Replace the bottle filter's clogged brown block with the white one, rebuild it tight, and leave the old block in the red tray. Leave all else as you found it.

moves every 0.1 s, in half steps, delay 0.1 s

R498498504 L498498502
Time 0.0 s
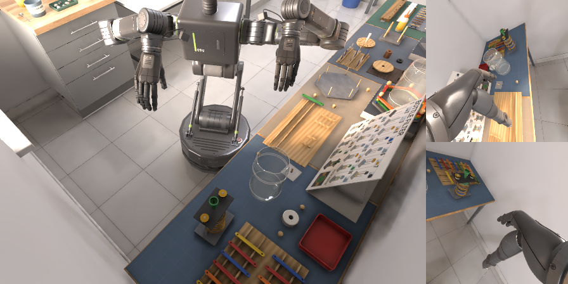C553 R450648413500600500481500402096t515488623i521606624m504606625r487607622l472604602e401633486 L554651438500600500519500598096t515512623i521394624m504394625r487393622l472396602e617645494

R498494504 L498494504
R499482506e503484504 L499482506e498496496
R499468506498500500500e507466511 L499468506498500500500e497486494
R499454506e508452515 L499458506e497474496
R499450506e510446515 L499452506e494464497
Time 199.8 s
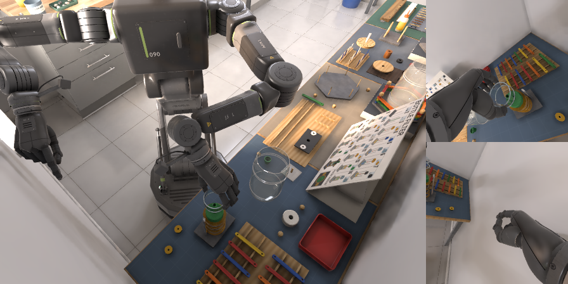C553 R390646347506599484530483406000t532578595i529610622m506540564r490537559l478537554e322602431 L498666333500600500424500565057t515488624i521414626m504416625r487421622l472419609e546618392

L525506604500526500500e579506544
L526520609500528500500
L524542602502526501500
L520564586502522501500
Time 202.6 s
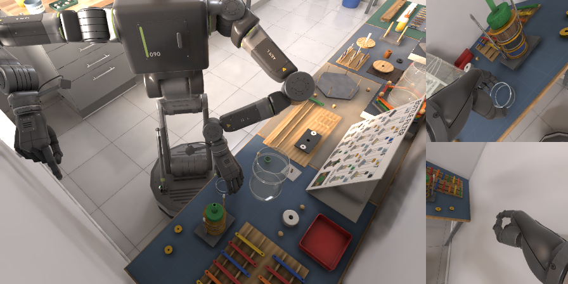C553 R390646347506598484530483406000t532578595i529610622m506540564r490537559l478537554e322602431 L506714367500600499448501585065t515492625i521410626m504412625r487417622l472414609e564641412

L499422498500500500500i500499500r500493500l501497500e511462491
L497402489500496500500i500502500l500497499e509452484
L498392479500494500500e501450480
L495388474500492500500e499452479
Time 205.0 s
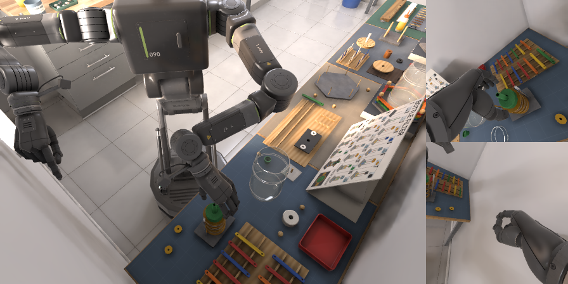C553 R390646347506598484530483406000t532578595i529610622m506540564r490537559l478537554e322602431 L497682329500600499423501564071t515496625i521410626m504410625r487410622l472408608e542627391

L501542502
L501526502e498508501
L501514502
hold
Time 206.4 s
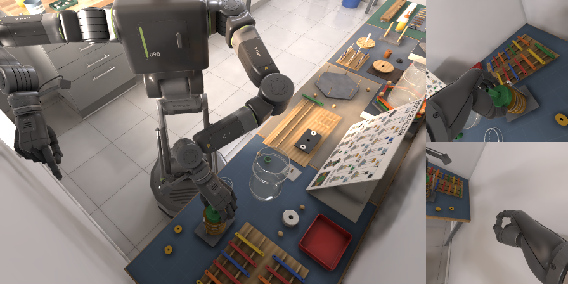C553 R390646347506598484530483406000t532578595i529610622m506540564r490537559l478537554e322602431 L497689329501600500423501564051t515487624i521420625m504422625r487425622l472423609e541630392

Lt501489499i499506499
L501494502
L501484502t501489499i499508500m500505500r500502500l500502500
L502468501
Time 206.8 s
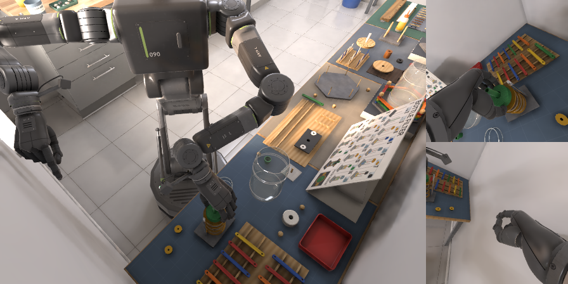C553 R390646347506598484530483406000t532578595i529610622m506540564r490537559l478537554e322602431 L497689329501600500423501564049t515486624i521421625m504422625r487426622l472424609e541629392

L501452502r500502500l500502500
L503440503i500508499
L503434503
L503432503e505462495
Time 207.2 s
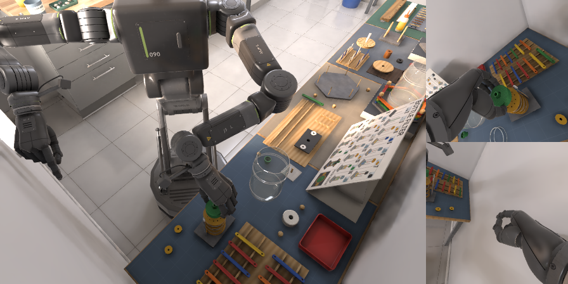C553 R390646347506598484530483406000t532578595i529610622m506540564r490537559l478537554e322602431 L497678329500600499423501564049t515486624i521421626m504423625r487428622l472426609e542625391

L504432507
L507436519
L521458551500498500500
L538482583500496500500e559472526
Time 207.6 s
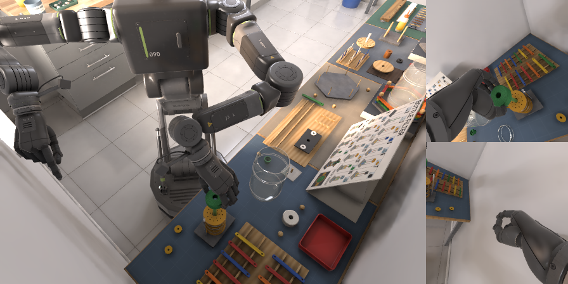C553 R390646347506598484530483406000t532578595i529610622m506540564r490537559l478537554e322602431 L498666333501600499423501564049t515486624i521422626m504423625r487428622l472426609e546619392

L548502604e573456536
L551506611502496501500e572442540
L549512615502494501500e560444539
Re500500500 L546512612502494501500e561474543
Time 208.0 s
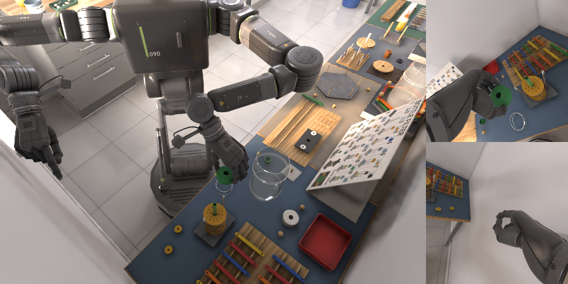C553 R390646347506598484530483406000t532578595i529610622m506540564r490537559l478537554e322602431 L508667353500600499421501562049t515486624i521422626m504423625r487428622l472426609e560609400

L548514613502494501500e559502549
L547514610e558516553
L548530606502496501500e552522553
L545544599502494501500e543524549
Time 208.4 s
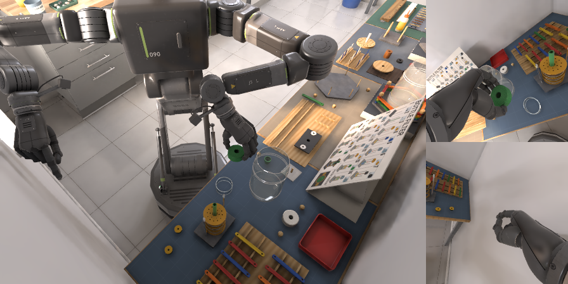C553 R390646347506598484530483406000t532578595i529610622m506540564r490537559l478537554e322602431 L517671375500600499420501559049t515486624i521422626m504423625r487428622l472426609e571611410

L536568580
L525592561
L515604535
L509614519500498500500e493558504
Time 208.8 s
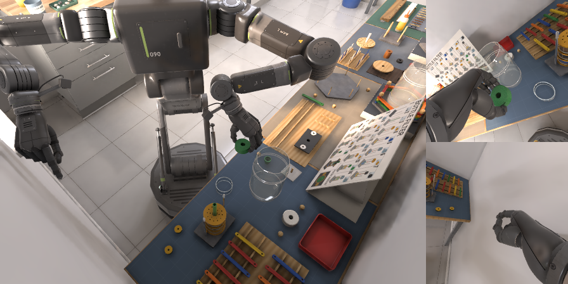C553 R390646347506598483530483406000t532578595i529610622m506540564r490537559l478537554e322602431 L522688388500600500418500558049t515486624i521422626m504423625r487428622l472426609e576620416

L506616510e486556498
L502610507t499488499e483552495
L502594507e482548497
L501578504e485538496
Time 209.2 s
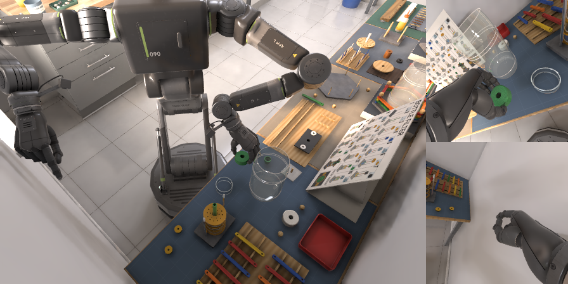C553 R390646347506598484530483406000t532578595i529610622m506540564r490537559l478537554e322602431 L523710390500600500418500557049t514486624i521422626m504423625r487428622l472426609e573631416

L502552501
L502532501
Lt502488499
hold
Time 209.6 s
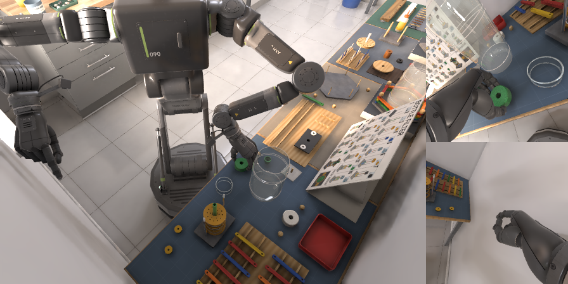C553 R390646347506598484530483406000t532578595i529610622m506540564r490537559l478537554e322602431 L523718390500600500418500557049t514486625i521422626m504423625r487428622l472426609e571635416

hold
hold
hold
L501500498
hold
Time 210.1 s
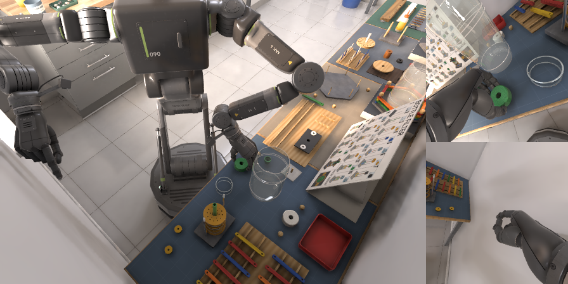C553 R390646347506598484530483406000t532578595i529610622m506540564r490537559l478537554e322602431 L523718389500600499418500557049t515486625i521422626m504423625r487428622l472426609e571635415

hold
hold
Lt500494499i500504499m500502499
Lt499500500i500501500m500501500
Lt500501500i500499500m500499500r500499500l500499500
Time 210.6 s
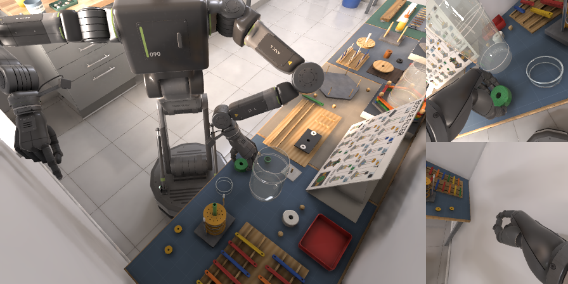C553 R390646347506598484530483406000t532578595i529610622m506540564r490537559l478537554e322602431 L523718389500600499418500557050t514488624i521421625m504423625r487428622l472426609e571635415

L502496501t500501500i500498500m500498500r500498500l500498500
L502484501t500502500i500497500m500497500r500497500l500497500
L502468501t500503500i500497500m500497500r500496500l500496500
L500446500t500507500i500492500m500491500r500487500l500487500
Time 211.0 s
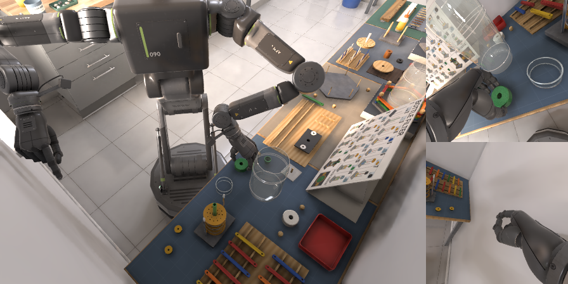C553 R390646347506598484530483406000t532578595i529610622m506540564r490537559l478537554e322602431 L523714389500600499418500557056t514490625i521418625m504420625r487424622l472422609e572634416

L499428502t501511500i500488500m500487500r500482500l500483498e514464502
L501416502t501513500i500486500m500484500r500480500l500483496e516456502
L502412501e514452502
L502412501
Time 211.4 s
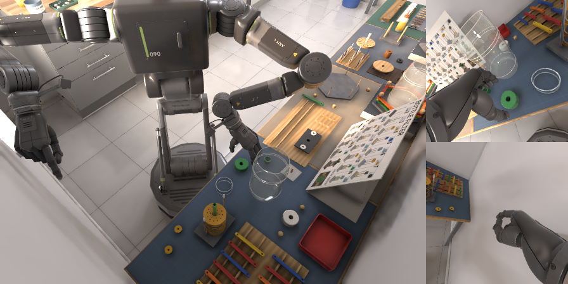C553 R390646347506598484530483406000t532578595i529610622m506540564r490537559l478537554e322602431 L523700390500600499418500557084t515503625i521404626m504404625r487404622l472404607e575626416

L500412500t500501500
L500412500
L499410496
L493408479e495440488
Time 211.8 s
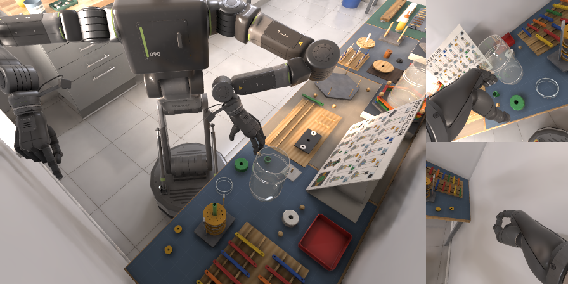C553 R390646347506598484530483406000t532578595i529610622m506540564r490537559l478537554e322602431 L523682389500600499418500557086t515504625i521403626m504402625r487402622l472402606e577618418

L484410460500502500500e483412471
L470426434500504500500e462396457
L463448413502504501500e452416454
L459470400500504500500e443456449
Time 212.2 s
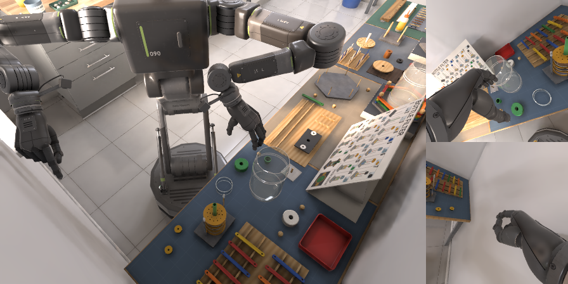C553 R390646347506598483530483406000t532578595i529610622m506540564r490537559l478537554e322601431 L518667377500600499419500559086t515504625i521403626m504402625r487402622l472402606e571600410

L458490395500504500500e443486449
L457504393500506500500e441498449
L456514395
L456516395498504499500
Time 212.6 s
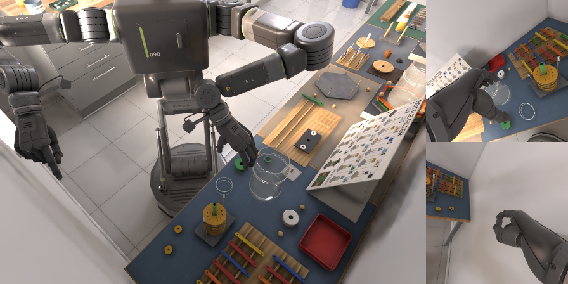C553 R390646347505598484530483406000t532578595i529610622m506540564r490537559l478537554e322602431 L509667356500600501421500561086t515504625i521403626m504402625r487402622l472402606e559599400

L458518397498506499500
L458520395e434520459
L462520405498504501500e437528464
L471514426498504501500
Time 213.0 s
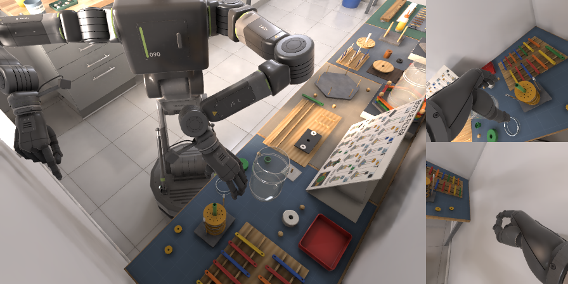C553 R390646347506598484530483406000t532578595i529610622m506540564r490537559l478537554e322602431 L500670335500600501423500563086t515504625i521403626m504402625r487402622l472402606e546603392

L482510452
L492504477
L500502494
hold
